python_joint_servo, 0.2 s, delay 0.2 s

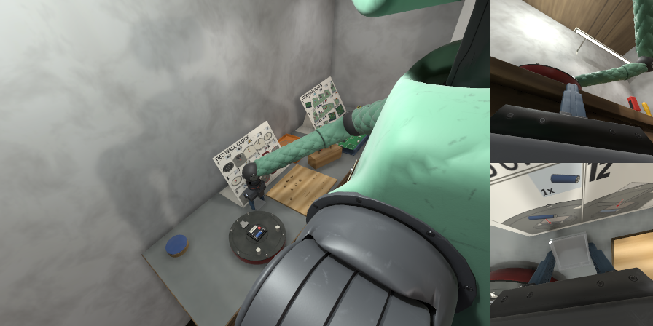R joints 45 46 -76 101 55 -76 56, 668 -223 15, 0 0 -100, -1 -100 0, 62. L joints 2 7 -66 60 26 105 141, 378 -93 -36, 46 -13 88, -27 -96 0, 0. Torso joints 895. Base. Camera 68 314 888, 61 -52 -60, -72 -67 -16
right.servo_j([0.777, 0.800, -1.330, 1.765, 0.962, -1.335, 0.979])
right.gripper.move(0.062)
left.servo_j([0.029, 0.122, -1.161, 1.049, 0.456, 1.826, 2.458])
left.gripper.move(0.000)
torso.move(0.895)
base.move(0.000, 0.000, 0.000)

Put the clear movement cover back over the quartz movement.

right.servo_j([0.810, 0.823, -1.325, 1.816, 0.992, -1.373, 0.996])
right.gripper.move(0.052)
